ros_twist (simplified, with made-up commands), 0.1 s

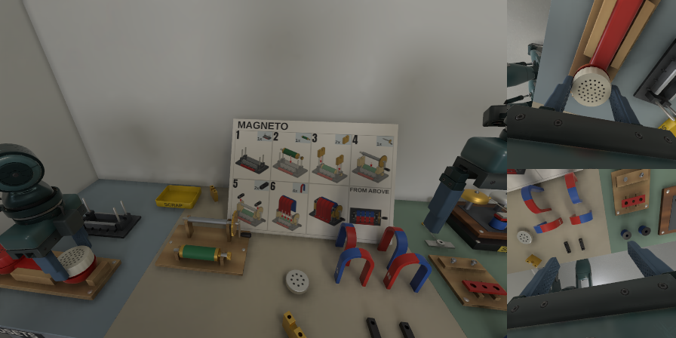R 366 -276 1031, 0 0 -100, 0 -100 0, 110. L 347 401 883, 1 0 -100, 98 18 1, 58. Base. Camera 119 11 1238, 87 10 -49, 12 -99 0

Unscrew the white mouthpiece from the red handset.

right_twist: {linear: {x: 0.000, y: 0.000, z: 0.000}, angular: {x: 0.00, y: 0.00, z: 0.00}}
right_gripper: {position: 0.110}
left_twist: {linear: {x: 0.000, y: 0.000, z: 0.000}, angular: {x: 0.01, y: 0.01, z: 1.62}}
left_gripper: {position: 0.048}
cmd_vel: {linear: {x: 0.000, y: 0.000}, angular: {z: 0.00}}
